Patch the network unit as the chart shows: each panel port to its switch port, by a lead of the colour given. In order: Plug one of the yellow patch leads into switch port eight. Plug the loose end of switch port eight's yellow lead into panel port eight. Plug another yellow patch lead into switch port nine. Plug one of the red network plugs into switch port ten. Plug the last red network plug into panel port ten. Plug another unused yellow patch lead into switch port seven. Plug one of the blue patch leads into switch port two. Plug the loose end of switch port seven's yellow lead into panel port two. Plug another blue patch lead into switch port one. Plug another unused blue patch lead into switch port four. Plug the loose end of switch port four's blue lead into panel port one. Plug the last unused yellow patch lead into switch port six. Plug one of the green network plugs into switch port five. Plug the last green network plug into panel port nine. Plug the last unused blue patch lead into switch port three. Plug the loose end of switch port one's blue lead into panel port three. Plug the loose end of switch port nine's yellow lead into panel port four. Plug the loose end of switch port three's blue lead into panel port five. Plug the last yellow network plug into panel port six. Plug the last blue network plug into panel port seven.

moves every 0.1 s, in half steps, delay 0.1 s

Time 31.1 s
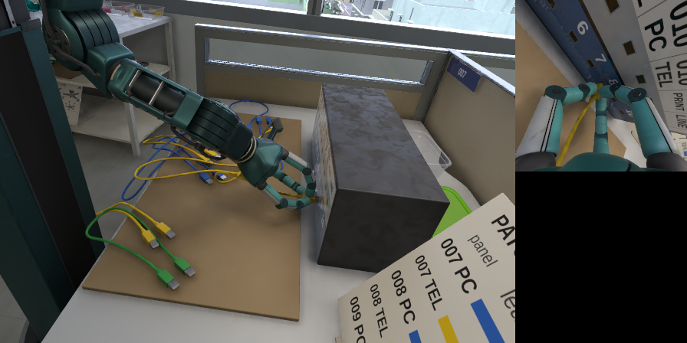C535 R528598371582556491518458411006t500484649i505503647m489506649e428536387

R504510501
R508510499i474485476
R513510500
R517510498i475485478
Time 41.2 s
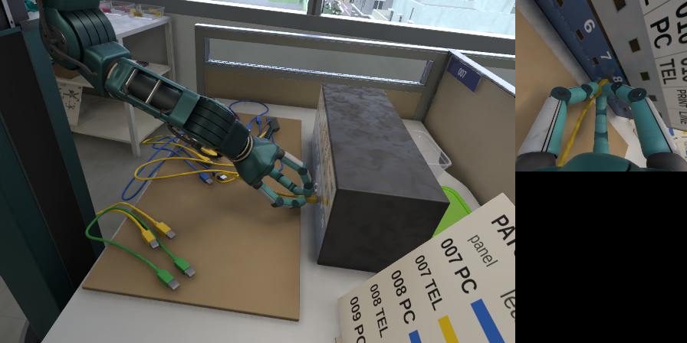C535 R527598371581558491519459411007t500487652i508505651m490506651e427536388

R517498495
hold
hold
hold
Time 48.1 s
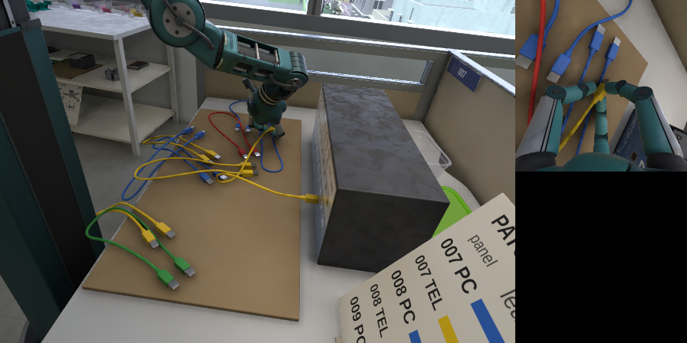C535 R515605454522581554597476496015t500483651i513508650m488507650e464527401

R503504500
hold
R503506500
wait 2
R503500500
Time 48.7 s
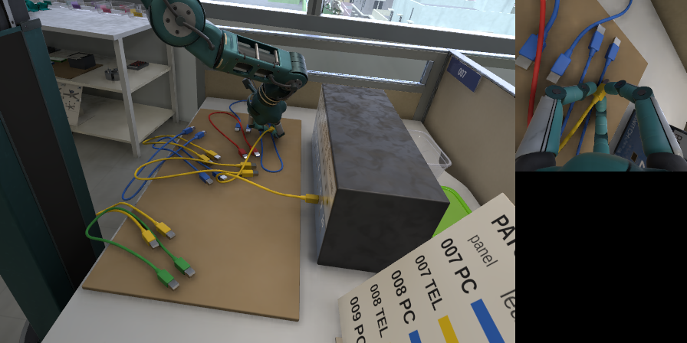C535 R515605454522581554597476496014t500483650i513507650m488507650e464527401

R504492501
R504486501t500509496i491493495m509494495
R500484500t500506498i495496498m504496498
R498484499i496496498m504496498
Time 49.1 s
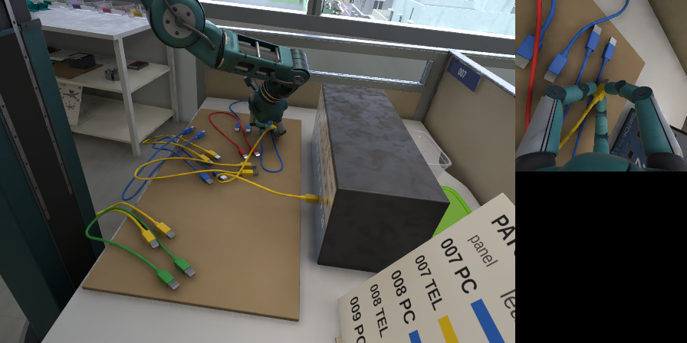C535 R516603454522582553597476496014t500483651i513507650m488507650e463527401

R498482499i496496498m504496498
R501480498i495495497m505495497
R501476496497502498500i495495497m505495497
R501472488492502497500i496495497m505495497
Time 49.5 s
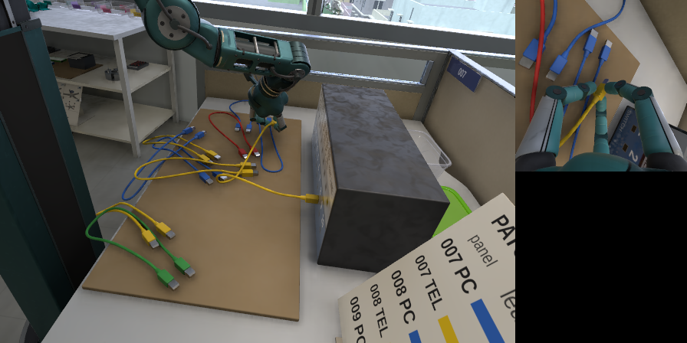C535 R516599454523582553597476496015t500483651i513508651m488507650e462528400

R502472481488504493500i496495497m505495497
R506474467479508488500i496495497m504495497
R507478452470512484500i496495497m504495497
R510480439463516479500i496495497m504495497
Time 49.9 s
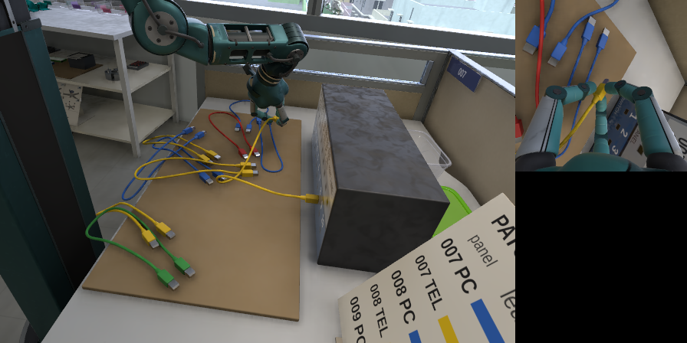C535 R517594448531586541595468495015t500483651i513508651m488507650e456530399

R510480432460518476500t500508497i494494497m506494497
R507478429458520472500t500509496i493493496m507493496
R506476428458522472500t500510495i492492495m508492495
R504472427458522472500i492492494m508492495
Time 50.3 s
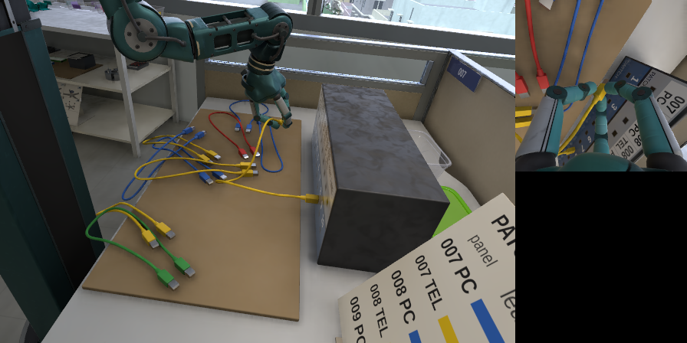C535 R520589432551586510586450495014t500483651i513507651m488507650e448533397

R503470426460522471500i492492494m508492495
R501470424460522471500i492492495m508492495
R499468423460522471500i492492495m508492495
R498466425458522469500i492492495m508492495
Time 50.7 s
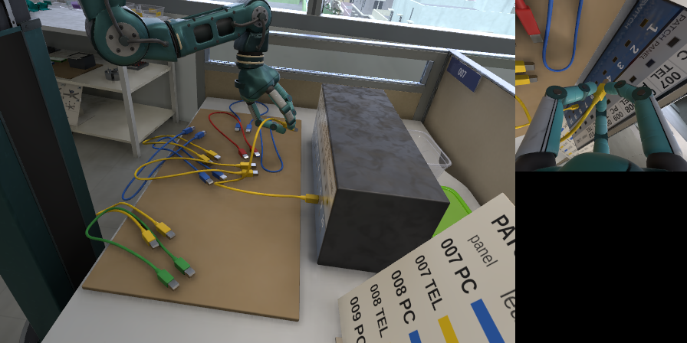C535 R521582415567571477573431499014t500483651i513507651m488507650e440534394

R497466423458522469500i492492495m508491495
R495464422461520469500i492492495m508491495
R495462422461520469500i492492495m508491495
R492460420459520468500i492492495m508491495
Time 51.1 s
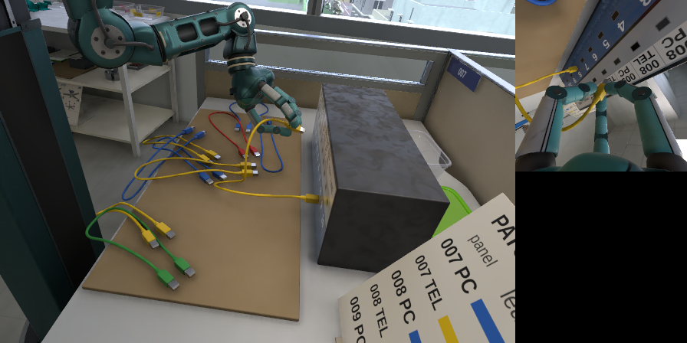C535 R521573397574544449556418512014t500483651i513507651m488507650e434535391

R493462418458520469500i492492495m508491495
R498472422460520471500i492492495m508491495
R503492431464518472500i492492495m507491495
R513538457475510480500i492492494m507491495
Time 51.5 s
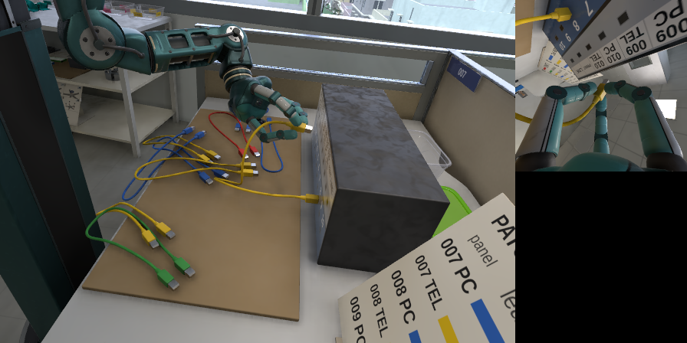C535 R520565380571509431540413530014t500483651i513507651m488507650e431535389

R522578482i493492494m507491495
R519582492i493492495m507491495
R511566496t500510495i493492495m507491495
R505542497i493492495m507491495
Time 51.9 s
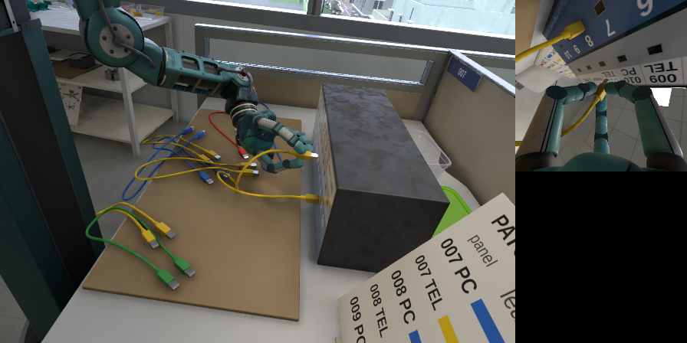C535 R524579375570498428535413536014t500483651i513507651m488507650e438535393

R500522497i493492495m507491495
R498510499t500508496i495493496m505493496
Rt500507497i497495498m503494498
R500500500502500501500i497495498m503494498
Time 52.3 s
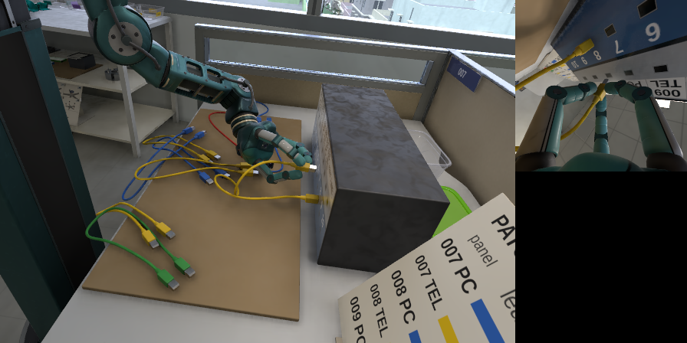C535 R524583375570499428535413536014t500483651i513508651m488507650e441534395

Ri497495498m503494498
R500500500i497494497m503494497
Ri497494497m504493497
Rt500508496i496494497m504493496
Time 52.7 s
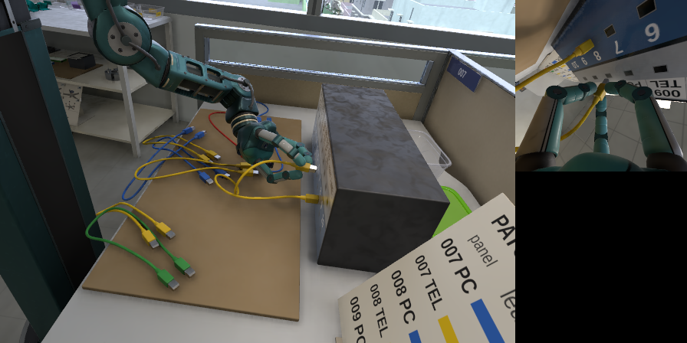C535 R524583375570500428536413535015t500483651i513508651m487507651e441534394

Ri496493497m505492496
Rt500509496i496493497m505492496
Ri496493497m505492497
Ri496493497m505492497
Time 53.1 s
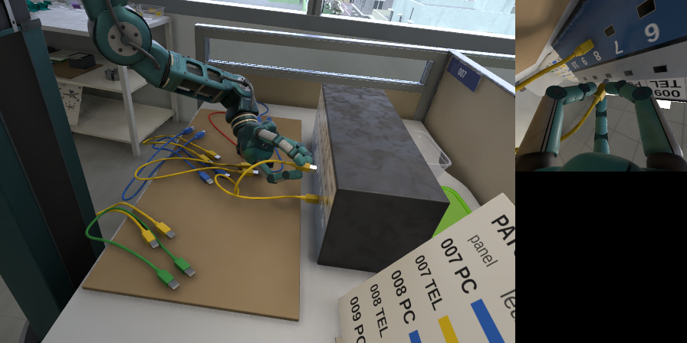C535 R524583375570500428536413535014t500484651i513508651m487507650e441534394

Ri496493497m505492497
Ri496493497m505492496
Ri496493497m505492496
Ri496493497m505492496
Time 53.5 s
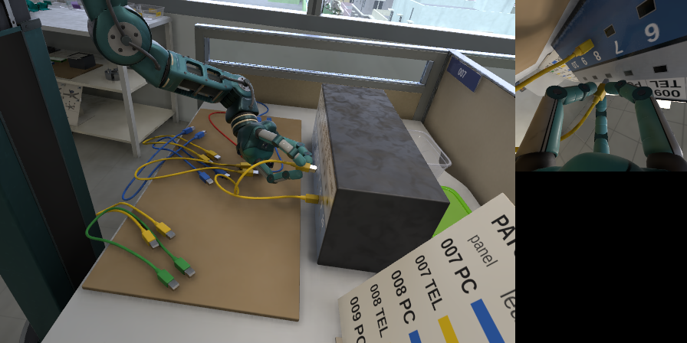C535 R524583375570500428536413535014t500484651i513508651m487507651e441534394

Ri496493497m505492496
Ri496493497m505492496
Rt500510495i494492496m506491495
Ri493491496m507490495
Rt500511495i493491495m507490495
Ri493491495m507490495
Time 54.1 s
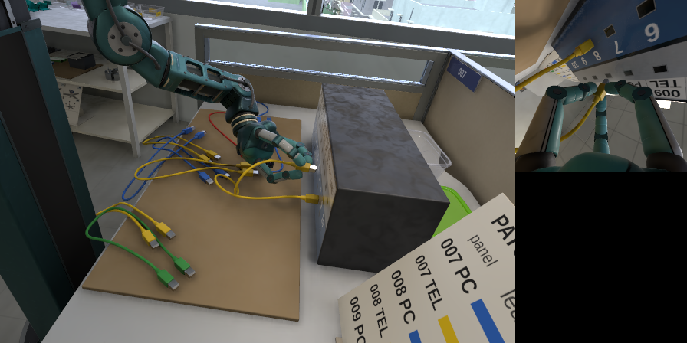C535 R524583375570500428536413535014t500484651i513508651m488507650e441534394

Ri493491495m507490495
Ri493491495m507490495
Ri493491495m507490495
Ri493491495m507490495
Ri494491495m507490495
Ri494491495m507490495
Ri494491495m507490495
Ri494491495m507490495
R497500498507502498500i494491495m507490495
R495500496517504495500i494491495m507490495
R492496494526504493500i494491495m507490495
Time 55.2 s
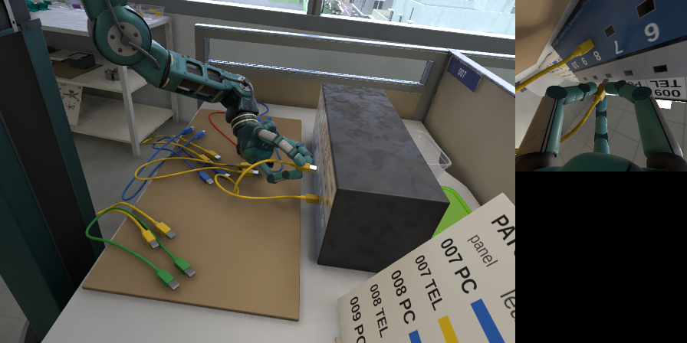C535 R524584375569501428535413533014t500484651i513507651m488507650e440534394

R489494491536504490500t500511494i494491495m507490495
R484490482544502489500i494491495m507490495
R482484471550500491500t500512494i493491494m508489494
R480480454555498495500t500513494i490489493m510488493
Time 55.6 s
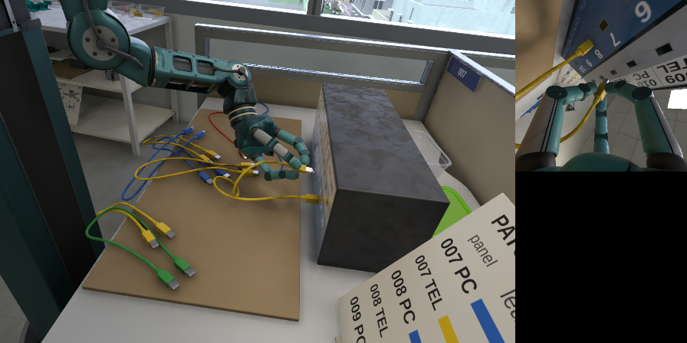C535 R521583373568515428530405509014t500484650i513508651m488507650e431535389

R479476440555496498500t500514492i488488491m512487491
R477474436553496494500t500515492i487487491m513486490
R477474439550498488500i488487491m513486491
R475474442545498485500i488487491m512486491
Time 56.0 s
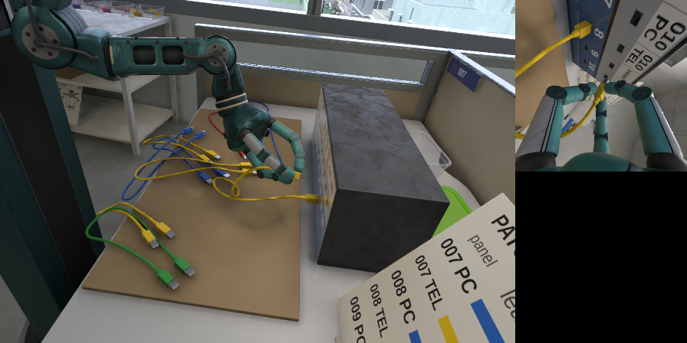C535 R517579362570541441528409470013t500484650i513507651m488507650e416535386

R473476443542498482500i488487491m512486491
R476478453540498478500i488487491m512486491
R482480471537498476500i488487491m512486491
R507492523525498484500i488487491m512486491
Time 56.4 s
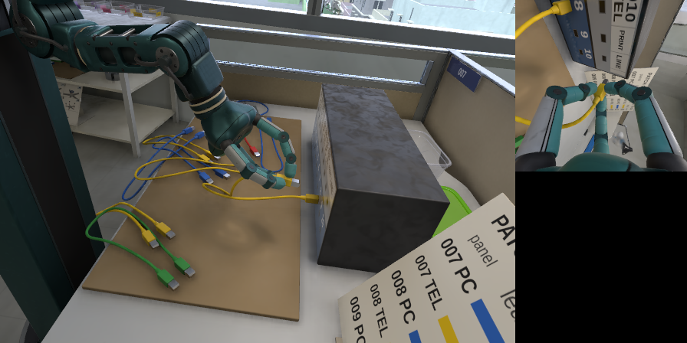C535 R512574350576548457518420442013t500484650i513507651m488507650e412534396

R533508574511498493500i488487491m512486491
R545522602t500513493i491489493m509488493
R542528599500498497500t500514493i489488492m511487492
R538536568t500515492i488487491m512486491
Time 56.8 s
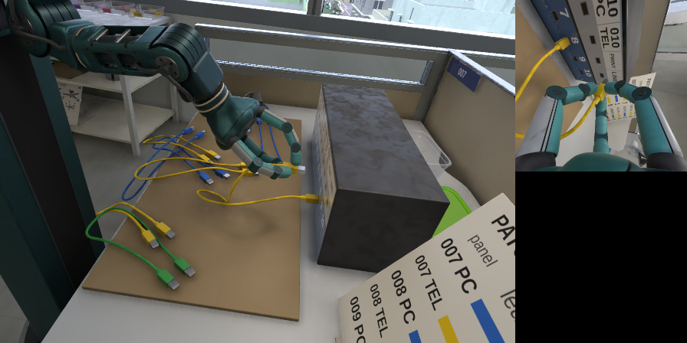C535 R516575362580547463513426434013t500484650i513507651m488507650e410533394

R534542534i488487491m512486491
R526534513i488487491m512486491
R515522504501498498500i488487491m512486491
Rt500513493i491489493m509488493
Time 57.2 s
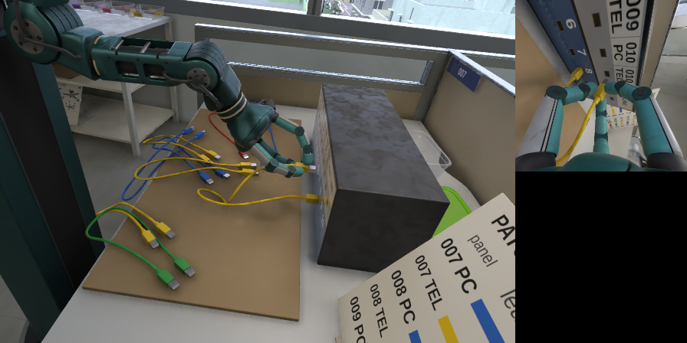C535 R523582372581546464512426434013t500484650i513507651m488507650e414534389

Rt500511495i495491496m505490496
Ri495491496m505490496
Ri494491495m506490495
Ri494491495m506490495
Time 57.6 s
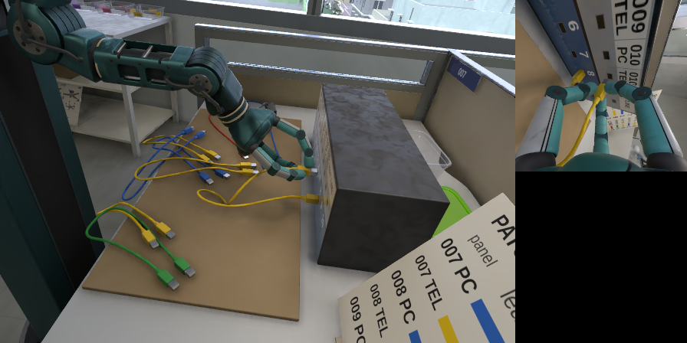C535 R524583372582545464512426434014t500484650i513507651m488507650e414534389

Ri494491495m506490495
R503500500i494491495m506490495
R508500499497500500500i494491495m506490495
R515500497494498501500i495491495m506490495
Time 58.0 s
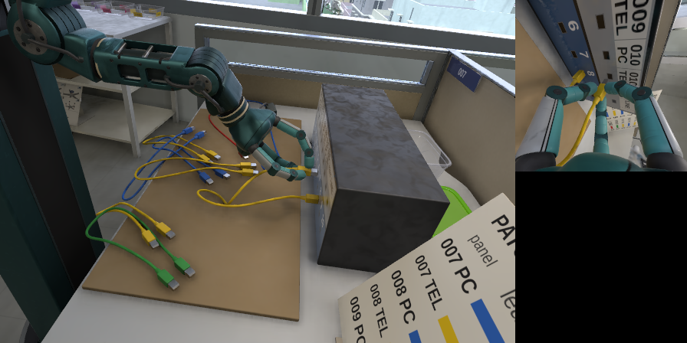C535 R524583372582546464512426434014t500484650i513507651m488507650e414534389

R515500497i495491495m506490495
R511502499i495491495m506490495
R511500499i494491496m506490495
R511500499i494491496m506490495
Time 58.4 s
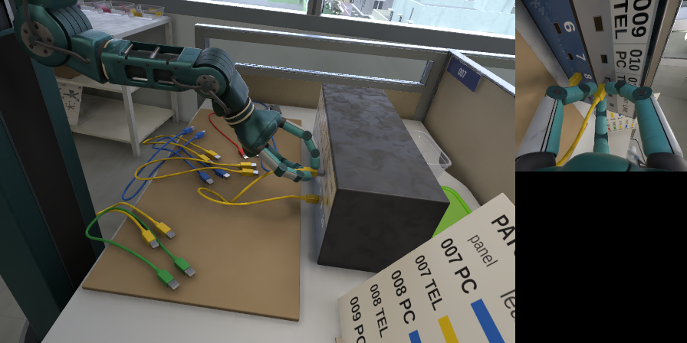C535 R527584371582545464513425436014t500484650i513508651m488507650e417535389

R508500499i495491496m506490495
R511500499t500513494i493490495m508488494
Rt500514492i490488493m510487492
Rt500516492i489487492m512486491
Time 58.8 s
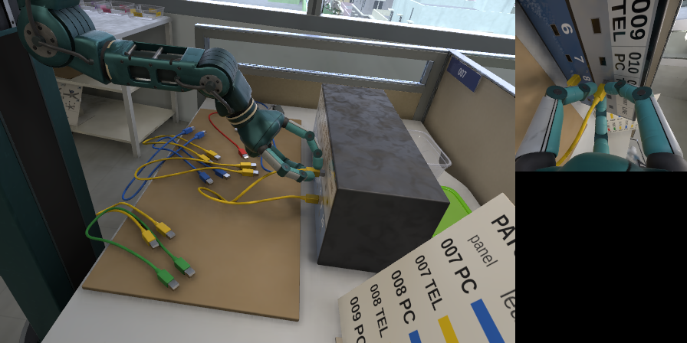C535 R528584371582545464513425435013t500484650i513507650m488507650e419535388

Ri489487492m512486491
Rt500515492i489487492m512486491
Ri489487492m512486491
Ri489487492m511486491
Ri489487492m511486491
Ri489487492m511486491
Ri489487492m511486492
Ri489487492m511486492
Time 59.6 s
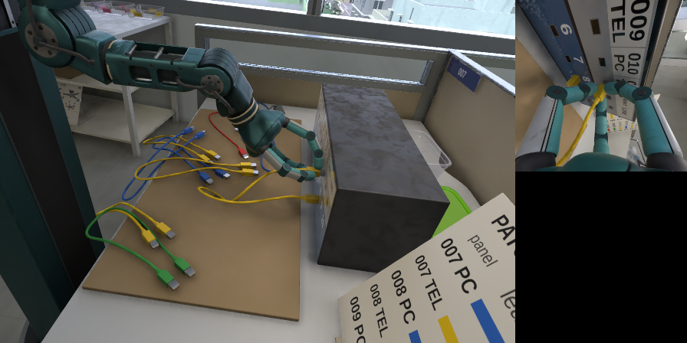C535 R528583372582545464513425435013t500484650i513507650m488507650e419535388

Rt500513493i490488492m511486492
Ri491488493m510487492
R510500497t500512494i492489494m509487493
Ri492489494m508487493
R511500499i493489494m508488493
Ri493489495m508488494
Ri493489495m508488494
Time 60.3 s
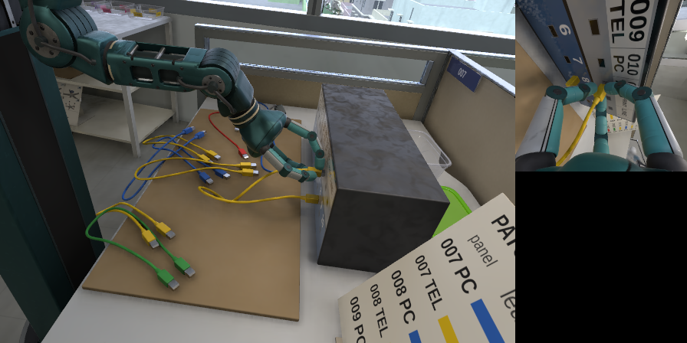C535 R529583371582545464513425435013t500484650i513507650m488507650e420535388

Ri493490495m507488494
Ri493490495m507488494
Ri494490495m507488494
Ri494490495m507488494
Rt500510495i494493496m507492496
R504500498t500504499i498497499m502496499
R501500498501500498500t500501500i499500500m501500500
R498500499511498499500t500501500
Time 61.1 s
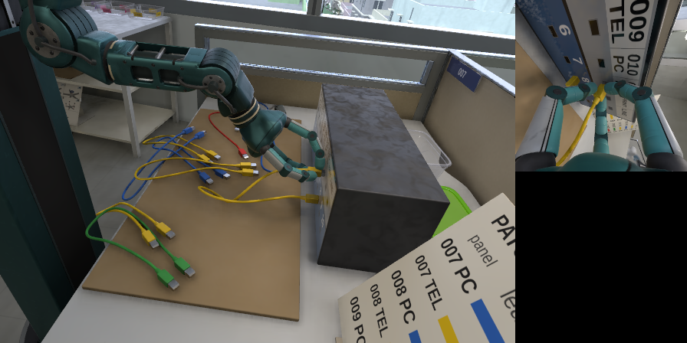C535 R529583371582545464513425435014t500484650i513507650m488507650e420535388

R496500499523498500500
R491498498527496501500
R491498498528496499500
R488496499528496499500t500503498
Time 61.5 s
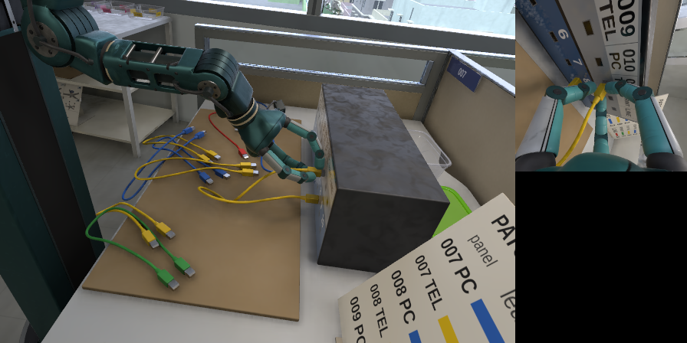C535 R528583371582549472514434426016t500483651i514508651m487508651e419535389

R488496499528496499500t500504498i496498498m503498498
R491496498528496499500
R493498499527496498500t500504498i496498498
R493498499518498499500m504498498
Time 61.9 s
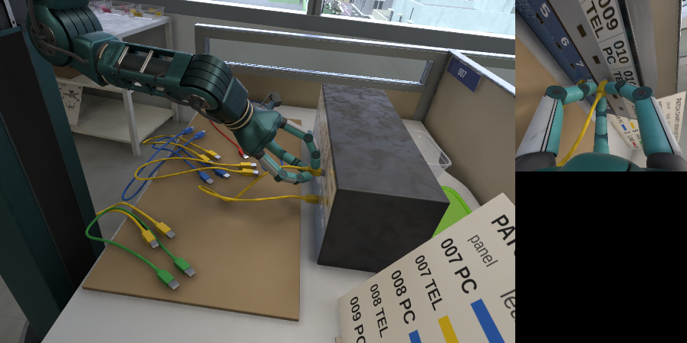C535 R526583371583553485516451414015t500483651i513508651m487508650e421535390

Rt500505498
Ri497498499m505497498
Rt500497502i502501502m498501502
Rt500498501i499499500m501500500
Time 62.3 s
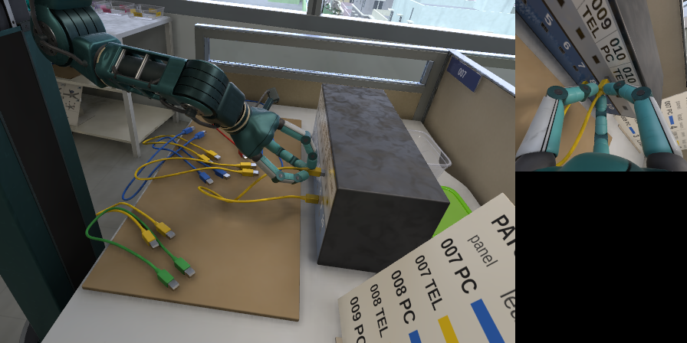C535 R525582371583554490517458411010t500486649i511506650m489507650e422535390

Rt500499500i497498499m502499499
Rt500502500
Rt500502500m503498499
hold
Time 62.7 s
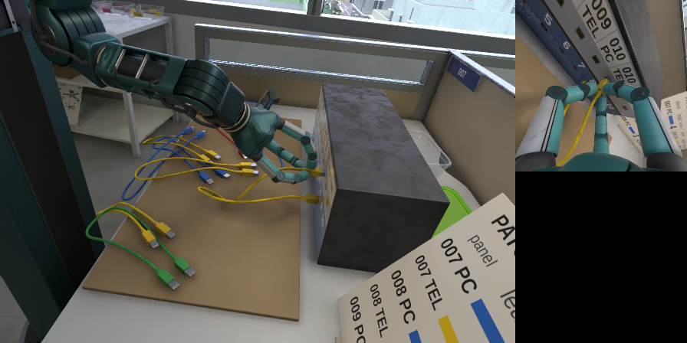C535 R525582371583554490517458411011t500485651i510506650m488507650e422535390

Rt500502499m504498499
Ri497498499
Rt500503499
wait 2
Rt500502499
hold
R504502501
R507500501
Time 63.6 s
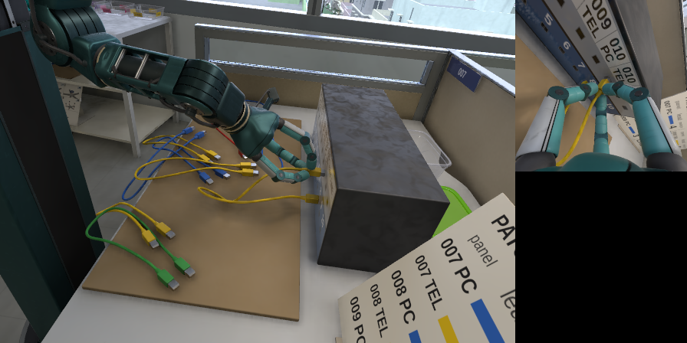C535 R525582371583554490517458411009t500486651i510506650m489506651e422535391

R511500499
R514498498i498499499
R517498498
R521498496
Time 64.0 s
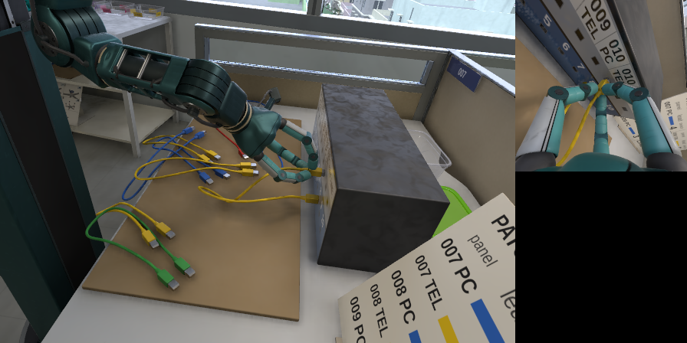C535 R526582372583555490517458411009t500485651i509505650m489507651e423535390

R524498496i499500500
R522498495
Rt500506498i498499499m506496497
Ri496498498m508495496
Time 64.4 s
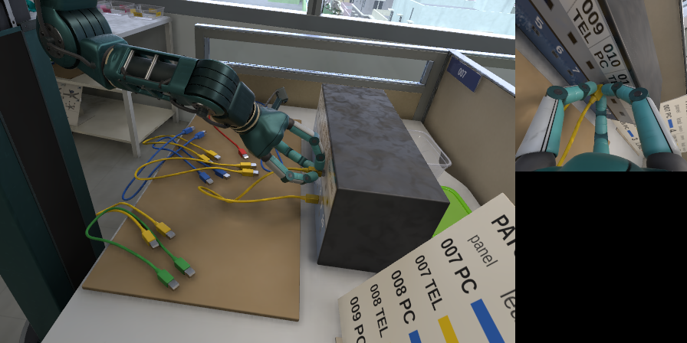C535 R530582371583554490517458411011t500483651i508505650m487507651e425535389

Ri498499499m507496497
Rt500504498i499500500m505497497
R502500501t500506498m507496497
Rt500507497i498499499m508495495
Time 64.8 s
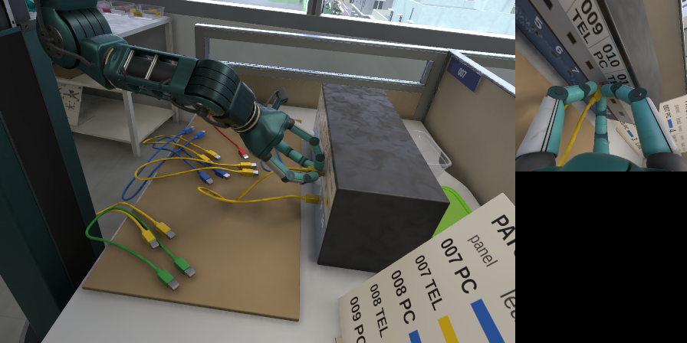C535 R530582371584554490517458411010t500484652i507504649m487507651e425535389

Rt500504498i499499499m505497497
Rt500500499i500500499m501500500
Rt500499500i501501500m499500500
Rt500498500i502501500m499501500
Rt500498500i502501501m498501500
hold
R497500500
R492502501t500501500
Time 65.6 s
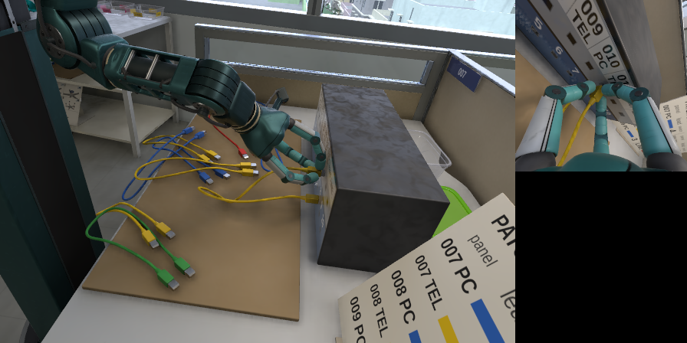C535 R530582371583554490517458411015t500481652i509505649m485509652e425535389

R486502502
R483502502
R482502504t500501500m501499500
R483504502
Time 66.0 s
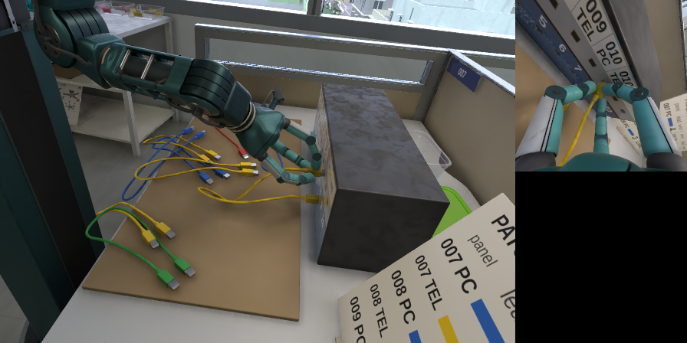C535 R527582371584554490517458411015t500482652i509505650m484509652e423535390

R487502500
hold
R499500502i499500499
Rt500501501i503502503m500500501
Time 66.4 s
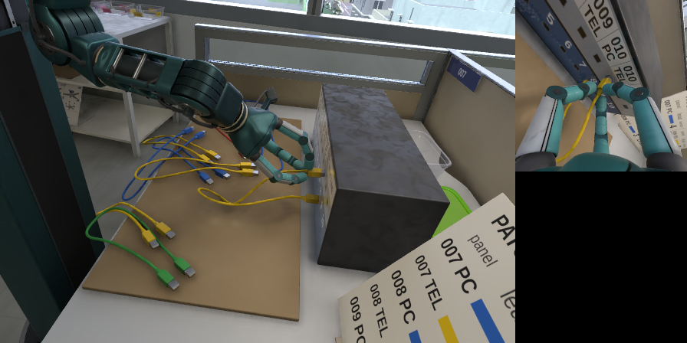C535 R524582372583554490517458411014t500482652i509505650m486508652e421535391

Rt500503501i501500503m503498501
Rt500504500
Rt500505500i497498501m505497500
Rt500505500i499500500m505497500
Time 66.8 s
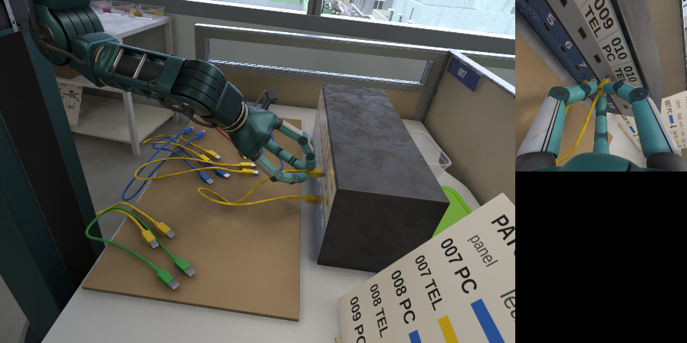C535 R525583372583554490517458411012t500485652i511506653m487508653e421535391

Rt500505500m501500499
Rt500501499i496498498m504498498
Rt500506496i489494494m511494493
Rt500511494i483490490m518490490
